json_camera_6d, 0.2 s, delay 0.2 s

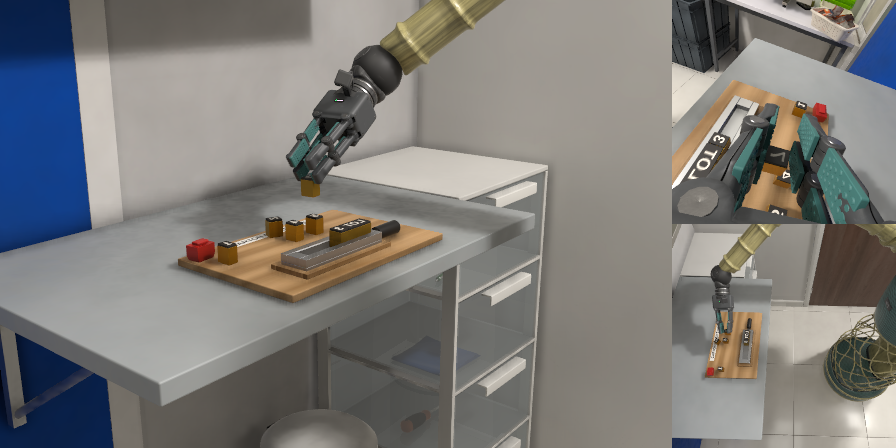R -43 -94 1241, -49 72 -50, -81 -16 56, 23. Camera 402, -1 -96 -28
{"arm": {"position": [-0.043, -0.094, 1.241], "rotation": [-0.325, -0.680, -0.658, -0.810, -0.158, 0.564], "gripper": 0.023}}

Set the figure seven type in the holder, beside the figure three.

{"arm": {"position": [-0.017, -0.068, 1.172], "rotation": [-0.348, -0.682, -0.643, -0.787, -0.161, 0.596], "gripper": 0.000}}
